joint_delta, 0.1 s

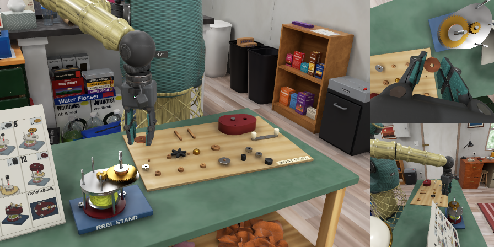R joints 116 20 57 81 -61 -72 57, 853 -34 176, 0 0 -100, -12 -99 0, 35. Torso joints 550. Camera 1755 49 631, -91 3 -42, 3 100 2

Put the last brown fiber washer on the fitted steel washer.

R510488490430532470579495
